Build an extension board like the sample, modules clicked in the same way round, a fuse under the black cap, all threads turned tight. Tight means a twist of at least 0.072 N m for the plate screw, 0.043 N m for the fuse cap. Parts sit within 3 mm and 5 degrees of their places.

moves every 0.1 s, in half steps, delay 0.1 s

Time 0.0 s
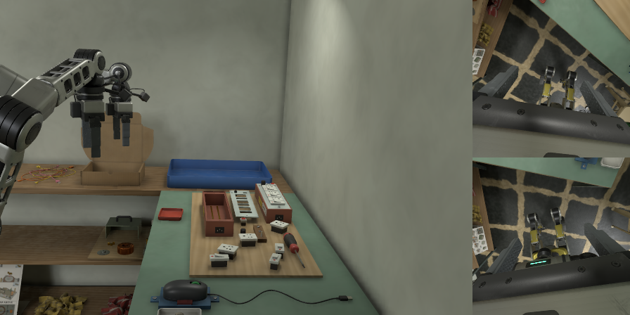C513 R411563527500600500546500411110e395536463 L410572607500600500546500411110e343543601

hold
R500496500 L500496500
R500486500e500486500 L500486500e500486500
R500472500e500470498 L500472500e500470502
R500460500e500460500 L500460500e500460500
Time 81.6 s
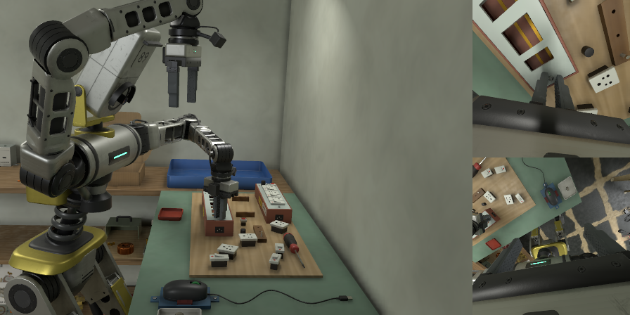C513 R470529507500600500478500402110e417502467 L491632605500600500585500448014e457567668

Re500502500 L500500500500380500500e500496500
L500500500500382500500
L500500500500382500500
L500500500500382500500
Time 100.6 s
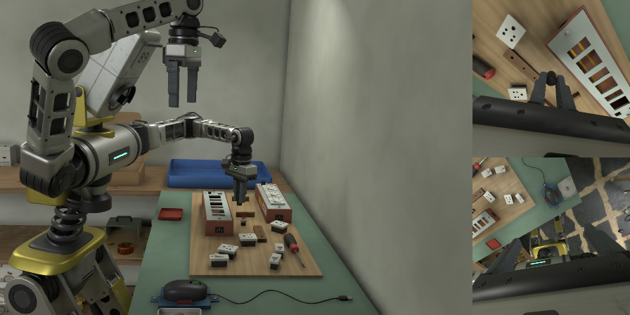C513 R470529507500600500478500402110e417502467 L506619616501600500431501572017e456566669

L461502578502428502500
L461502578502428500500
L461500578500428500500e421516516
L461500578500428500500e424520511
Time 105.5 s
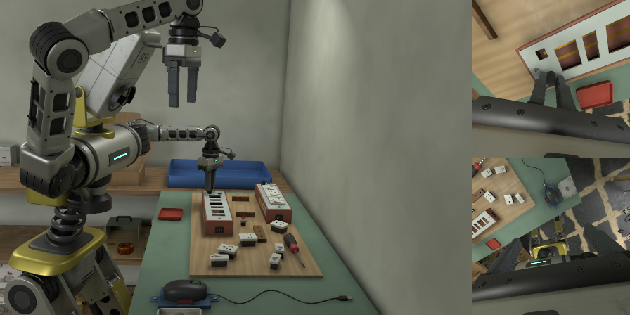C513 R470529507500600500478500402110e417502468 L479628675500600500450500414017e407576675

L500508500500506500500
L500506500500546500500e504506499
L500502500500590500500
L500502500500612500500e502498500
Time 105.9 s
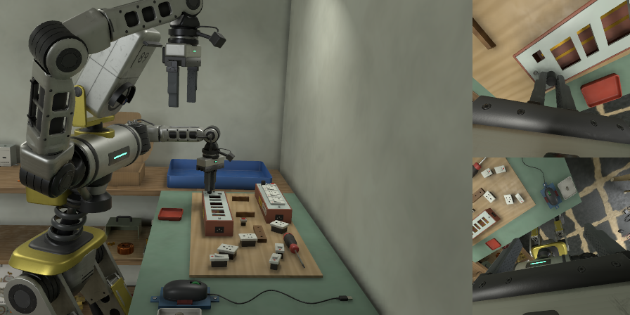C513 R470529507500600500478500402110e417502467 L479629675500600500431500428017e407576675

L500502500500614500500
L498502500500614500500e500498500
L498502500500614500500
L498502500500614500500e500498500
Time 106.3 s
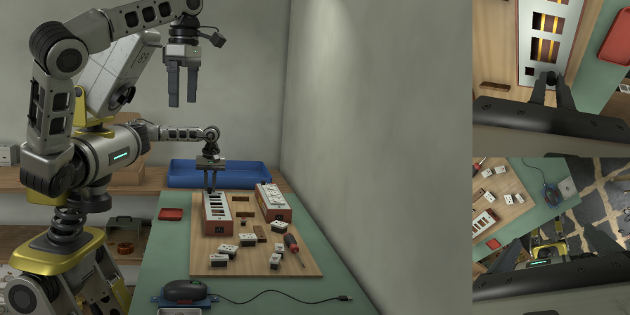C513 R470529507500600500478500402110e417502467 L479629675500600500400500505017e407576675

L498502500500614500500
L498502500500614500500e500498500
L498502500500616500500
L498502500500616500500e498498500
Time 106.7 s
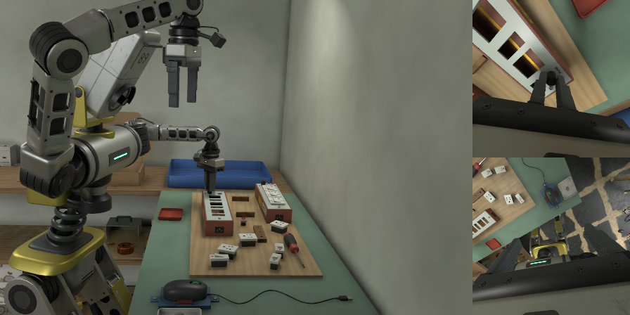C513 R470529507500600500478500402110e417502468 L479629675500600500439500579017e406575675

L498502500500614500500
L498502502500614500500e498498500
L498500502500614502500
L498500502500614502500e500502500
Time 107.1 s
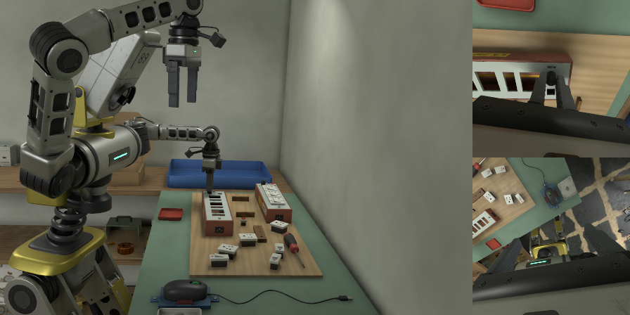C513 R470529507500600500478500402110e417502468 L479629675500600500520500598017e406574675

L500500502500614500500
L500500502500614500500e500498500
L500500502500614500500
L500500502500614500500e500498500
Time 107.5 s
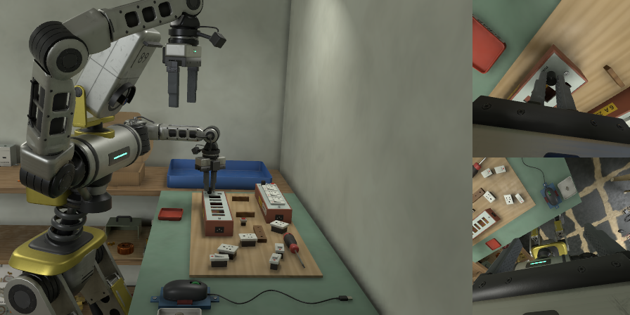C513 R470529507500600500478500402110e417502467 L479629675500600500587500548017e406574675

L500500502500614500500
L500500502500614500500e502498500
L502500500500614500500
L502500500500614500500e502502500
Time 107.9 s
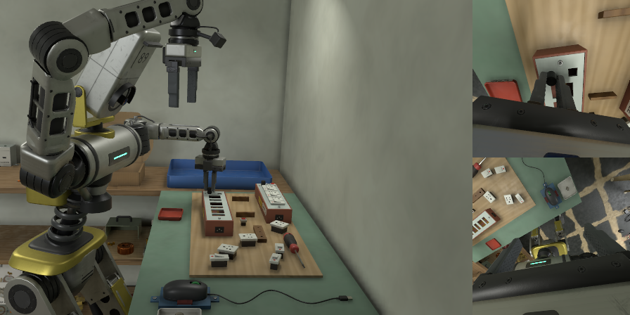C513 R470529507500600500478500402110e417502467 L479629675500600500594500465017e406573675

L502500500500614500500
L502500500500614500500
L500500500500606498510e498496500
L500500500500568498506
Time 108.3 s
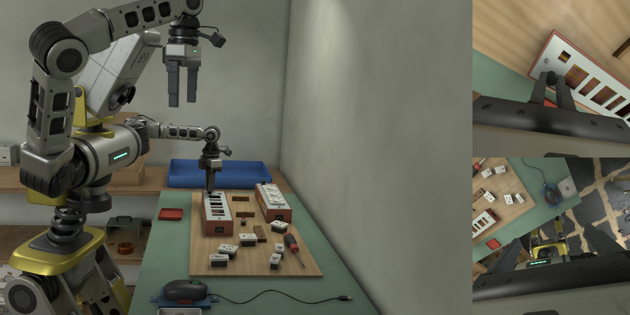C513 R470529507500600500478500402110e417502467 L479629675500600500536500407017e407572676

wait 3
L500500500
hold
hold
L500500500500450500500e500504500
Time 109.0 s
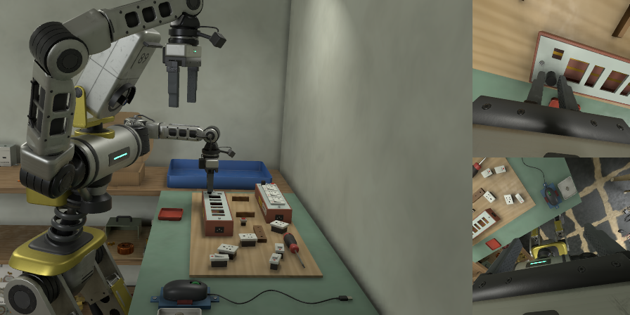C513 R470529507500600500478500402110e417502468 L479629675500600500517500401023e406572676

L500500500500402500500
L500500500500384500500e498502500
L500500500500382500500e498504500
L500500500500382500500
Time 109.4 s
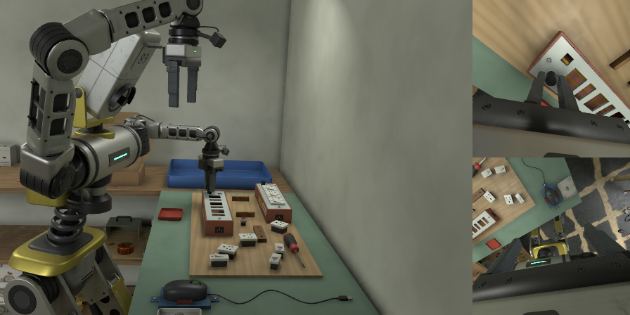C513 R470529507500600500478500402110e417502468 L479629675500600500568500427023e406572676

L498500500500382500500e498504500
L500500500500382500500
L500500500500382500500e498504500
L500500500500382500500
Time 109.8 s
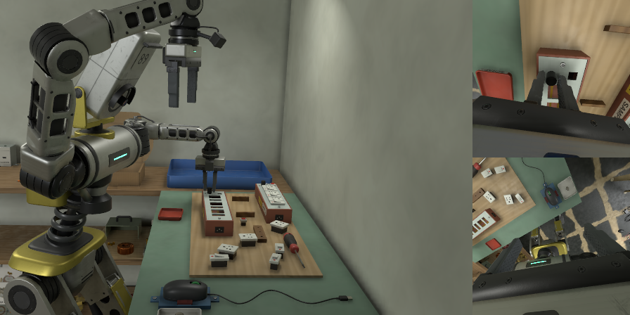C513 R470529507500600500478500402110e417502468 L479629675500600500600500507023e406573676

L500500500500380500500e498504500
L500500500500380500500
L500500500500382500500e498506500
L500500500500382500500
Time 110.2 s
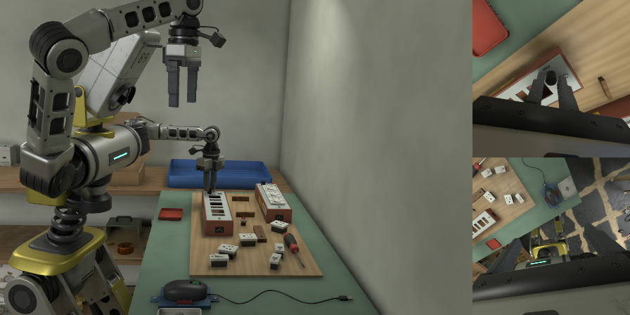C513 R470529507500600500478500402110e417502467 L479629675500600500557500582023e407573676

L500500500500382500500e496508499
L500500500500382500500
L500500500500382500500e498504500
L500500500500382500500
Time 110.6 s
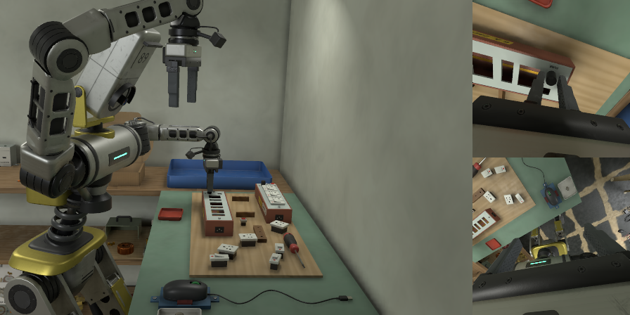C513 R470529507500600500478500402110e417502468 L479629675500600500472500596023e407574675

L500500500500382500500e498504500
L500500500500382500500
L500500500500382500500e498506500
L500500500500382500500
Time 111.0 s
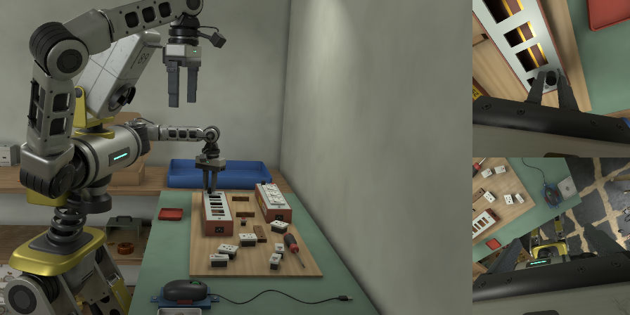C513 R470529507500600500478500402110e417502468 L479629675500600500408500539023e406575675

L500500500500382500500e504508499
L500500500500382502500
L500500500500382502500e500504500
L500500500500382500500
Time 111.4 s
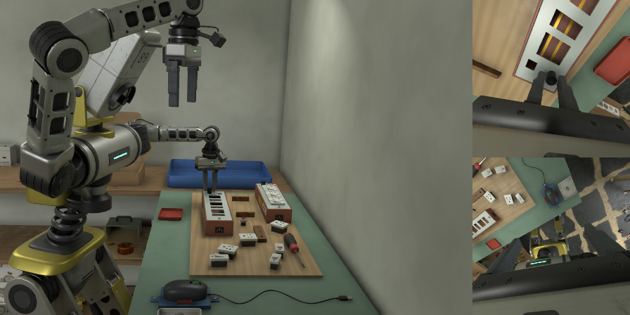C513 R470529507500600500478500402110e417502467 L478629675500600500412500453023e406576675

L500500500500388500490e498504500
L500500500500430500500
L502500500500476500500
hold
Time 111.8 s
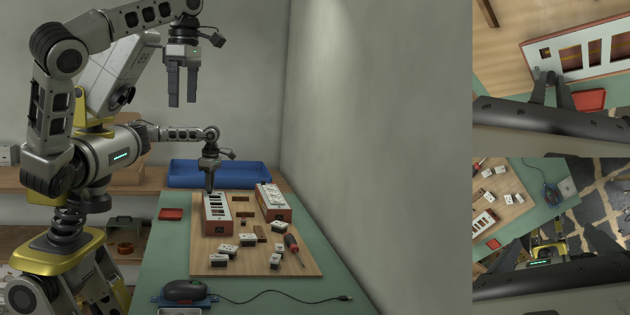C513 R470529507500600500478500402110e417502468 L478629675500600500467500406017e406577675

L502500500500508500500
L502500500500550500500e500502500
L500500500500594500500
L500500500500614500500e500498500
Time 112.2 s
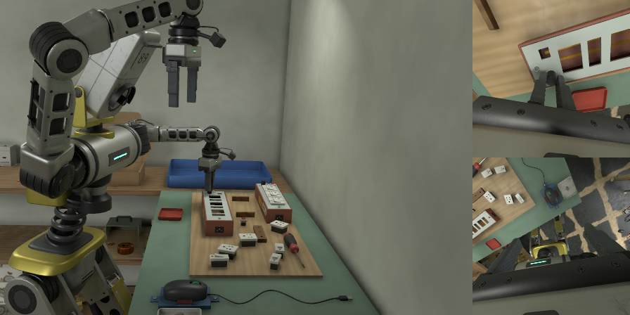C513 R470529507500600500478500402110e417502468 L478629675500600500454500411017e407577675

L500500500500618500500
L500500500500618500500e500498500
L500500498500618500500
L500500498500620500500e502498500
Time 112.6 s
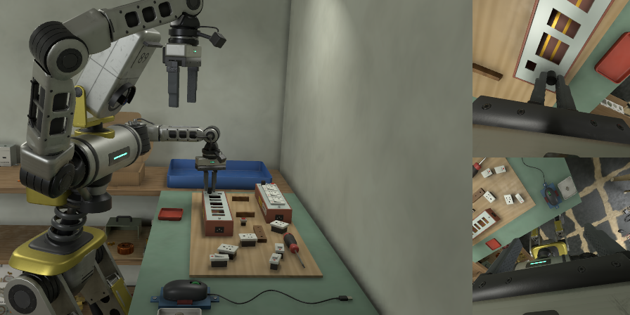C513 R470529507500600500478500402110e417502467 L479629675500600500402500478017e406576675

L498500498500620500500
L498500500500618500500e500496500
L498500500500618500500
L500500500500618500500e500498500
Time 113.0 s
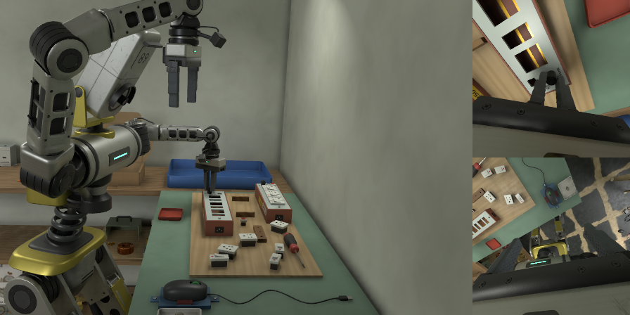C513 R470529507500600500478500402110e417502468 L479629675500600500422500563017e406575675

L500500500500618500500
L500500500500618500500e500500500
L500500500500618500500
L500500500500620500500e500498500
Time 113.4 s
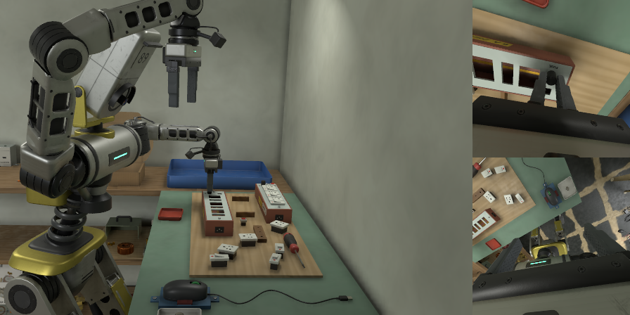C513 R470529507500600500478500402110e417502468 L479629675500600500499500600017e407574675

L500500500500620500500
L500500502500618500500e498502500
L500500502500618500500
L500500502500618500500e498502500
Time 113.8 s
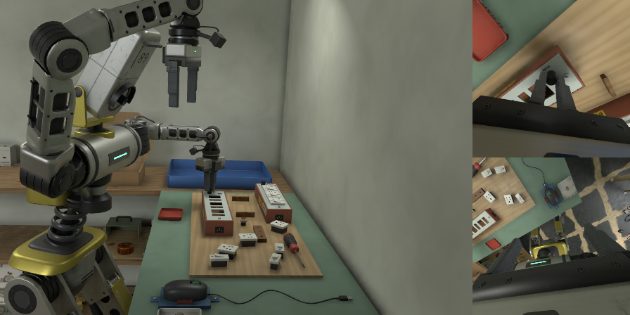C513 R470529507500600500478500402110e417502467 L479629674500600500578500563017e407574675

L500500502500618500500
L500500500500618500500
L500500500500618500500e502496500
L502500500500618500500
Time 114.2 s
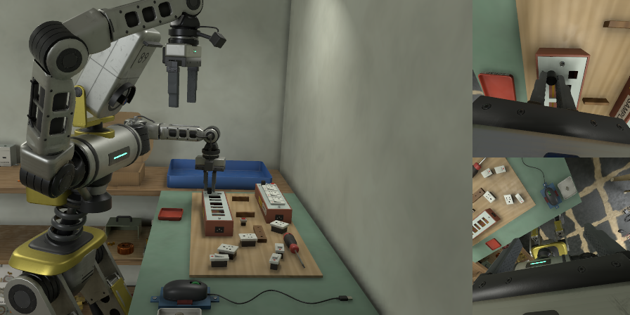C513 R470529507500600500478500402110e417502467 L478629675500600500598500479017e406573676

L502500500500618500500e502498500
L500500500500620500500
L500500500500612500510e498502500
L500500500500568500507
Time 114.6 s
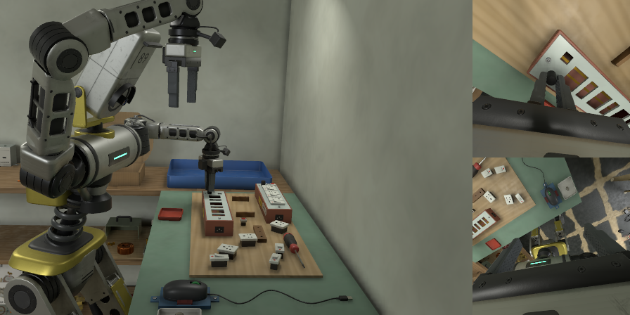C513 R470529507500600500478500402110e417502468 L478629675500600500545500411017e407572676

L500500500500524500500
hold
hold
hold
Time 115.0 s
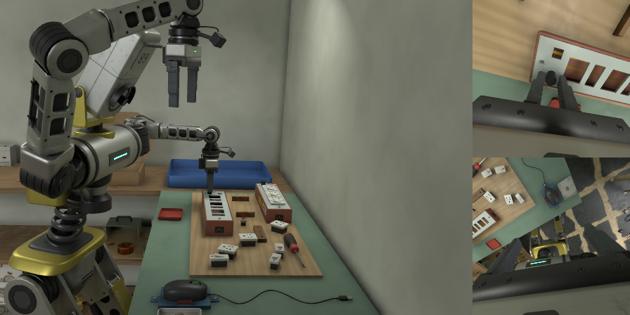C513 R470529507500600500478500402110e417502468 L479629675500600500516500401024e406572676

L500500500500450500500
L500500500500400500500e498502500
L500500500500382500500
L500500500500382500500e498506500
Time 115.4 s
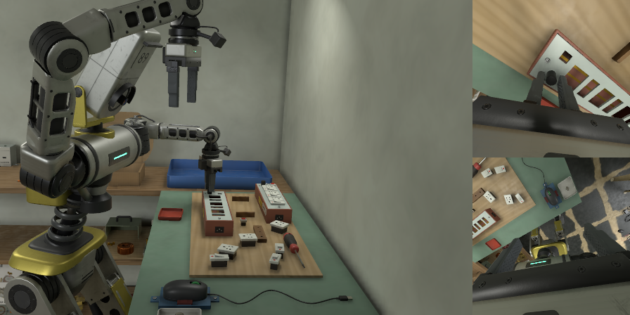C513 R470529507500600500478500402110e417502468 L479629675500600500559500419024e406572676

L500500500500382500500
L500500500500382500500e498504500
L500500500500380500500
L500500500500380500500e498504500
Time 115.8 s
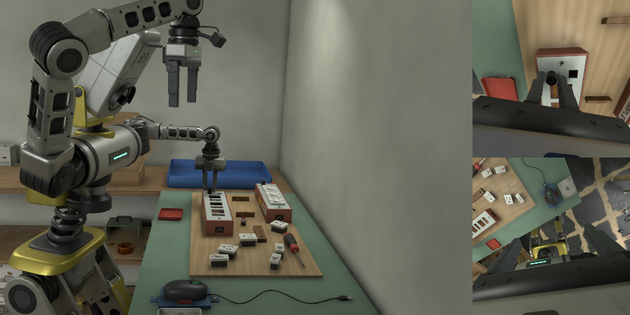C513 R470529507500600500478500402110e417502467 L479629675500600500600500496024e407573676

L500500500500382500500
L500500500500382500500e498504500
L500500500500382500500
L500500500500380500500e498504500
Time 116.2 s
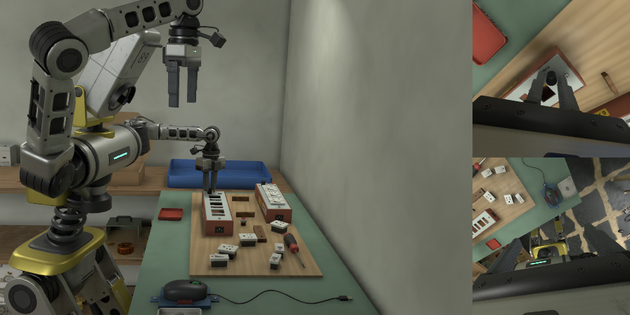C513 R470529507500600500478500402110e417502467 L479629675500600500566500575024e407573675

L500500500500380500500
L500500500500382500500e498504500
L500500500500382500500e498506500
L500500500500390500489
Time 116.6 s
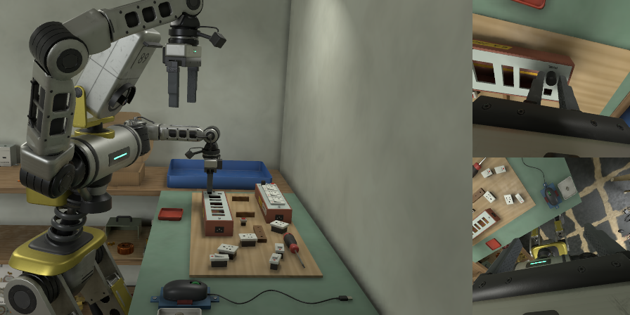C513 R470529507500600500478500402110e417502468 L478629675500600500483500598024e406574675

L502500500500430500500e500502500
hold
L500500500500496500500
L500500500500508500500
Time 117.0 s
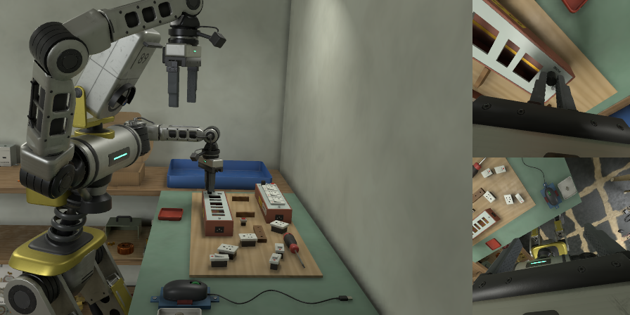C513 R470529507500600500478500402110e417502468 L478629675500600500444500583017e406575675

L500500500500550500500
L500500500500594500500e500500500
L500500500500614500500
L500500500500618500500e498500500
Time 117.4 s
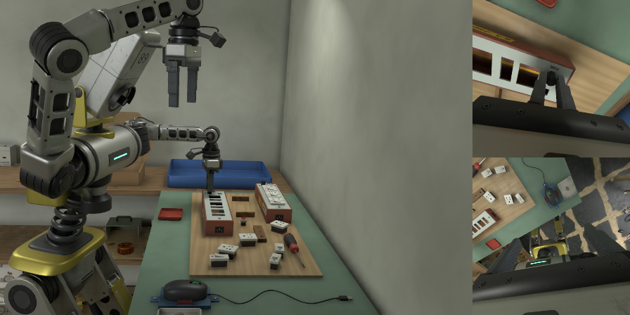C513 R470529507500600500478500402110e417502468 L478629675500600500487500599017e406574675

L500500500500620500500
L500500500500620500500e500500500
L500500498500618500500
L500500498500618500500e500498500
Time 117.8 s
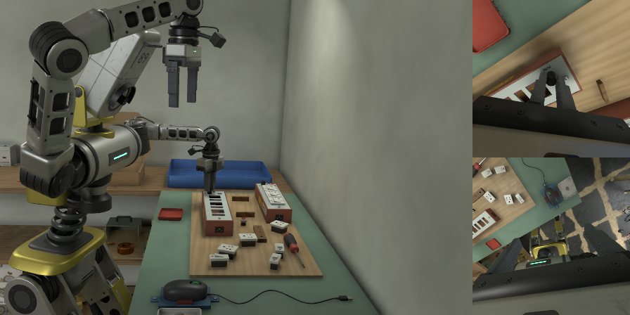C513 R470529507500600500478500402110e417502467 L478629675500600500570500572017e406574675

L500500498500620500500
L500500498498620500500e498502500
L500500502500620500500
L500500502500620500500e500500500
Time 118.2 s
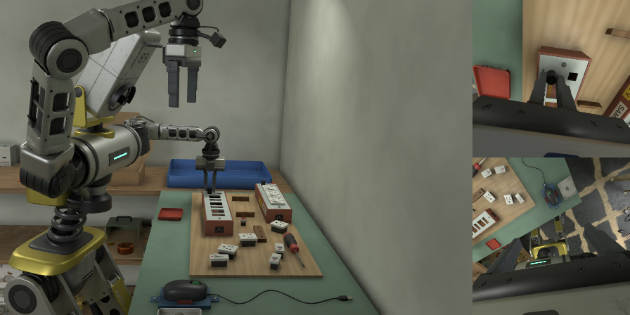C513 R470529507500600500478500402110e417502467 L479629674500600500600500491018e406573675

L500500500500620500500
L500500502500620500500e502498500
L502500502500620500500
L502500500500612500510e502500500
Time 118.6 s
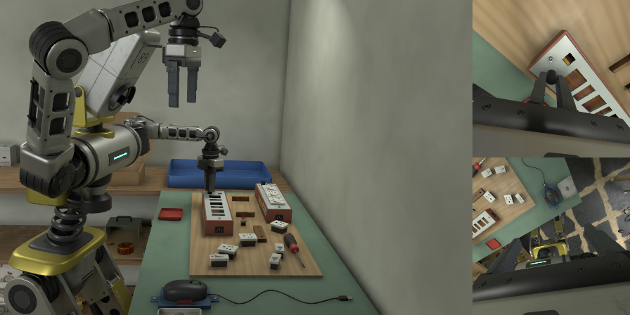C513 R470529507500600500478500402110e417502467 L478629675500600499556500417018e406573675

L502500500500570498509
L500500500500526498500
hold
hold
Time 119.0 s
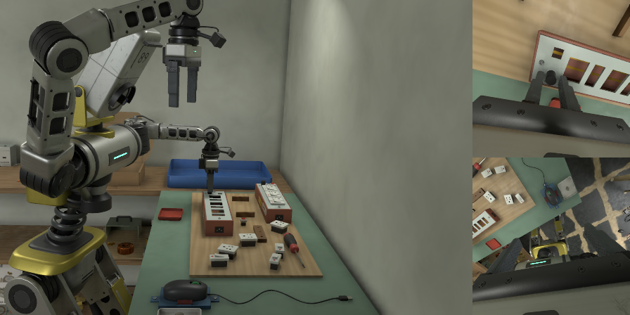C513 R470529507500600500478500402110e417502467 L479629675500600500516500401027e406573676

hold
L500480500
L500460498500498500500
L509456488500488500500
L519464475500476502500
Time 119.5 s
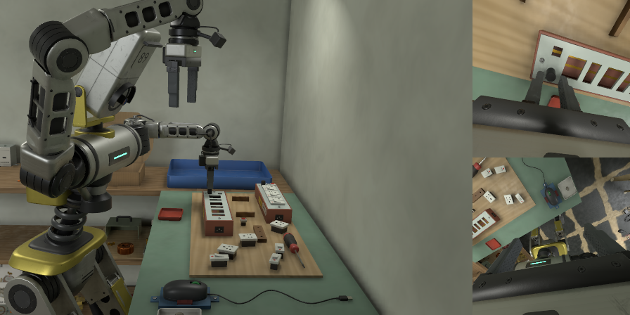C513 R470529507500600500478500402110e417502467 L479625675501600500517500401027e406572676

L534482456500456502500
L545500440500438500503
L554508430500430500500e564502505
L556508426500426500500
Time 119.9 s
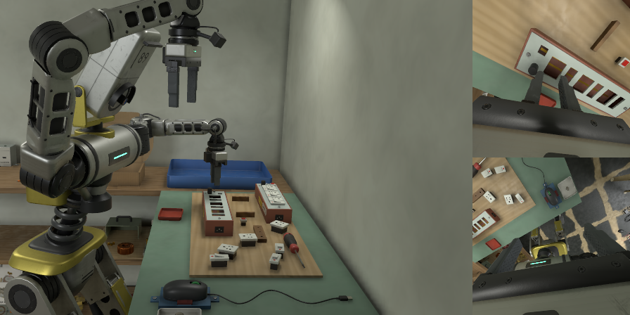C513 R470529507500600500478500402110e417502467 L485620665500600500546500411030e414571677

L558506426500424500500
L556508426500424500503
L556508426500422500500
L554508426500424500500
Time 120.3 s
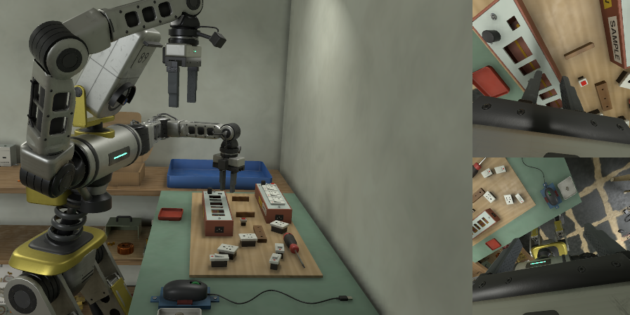C513 R470529507500600500478500402110e417502467 L498622649500600500586500449033e431570677

L551508431500428498500
L548512438500436498500
L536532456498452500500
L522552472498470500500
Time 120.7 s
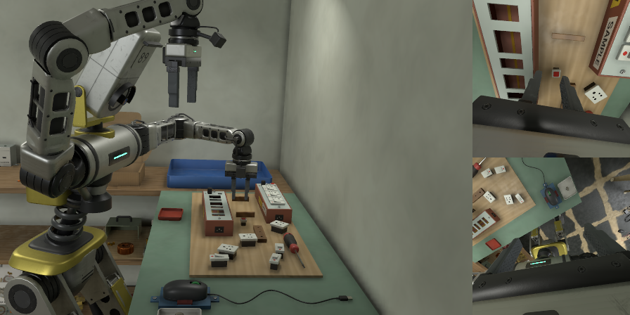C513 R470529507500600500478500402110e417502467 L509624634500600501600500500033e448568672

L509556488500486498500
L503546496500496498500
L500528500
hold
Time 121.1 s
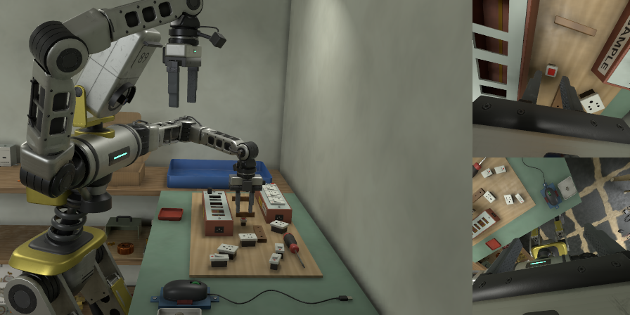C513 R470529507500600500478500402110e417502467 L512635630500600500599500514033e453570670

hold
hold
L498510502500498500500
L498522502500496500500
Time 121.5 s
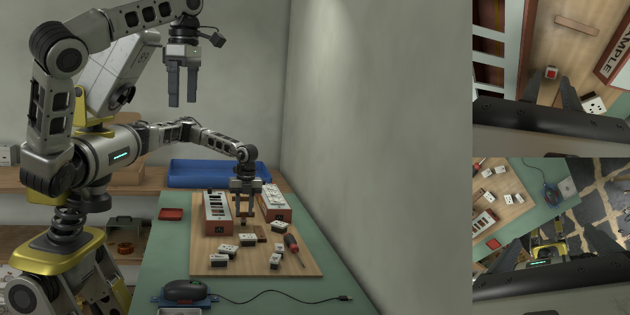C513 R470529507500600500478500402110e417502467 L512636630500600500599500514033e453570670

L500528502
L502526500
L500516500
hold
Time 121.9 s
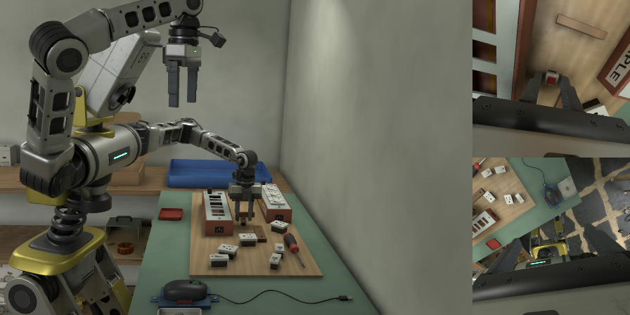C513 R470529507500600500478500402110e417502467 L512642630500600500599500516033e453571670

hold
L500500500500500500467
hold
hold
hold
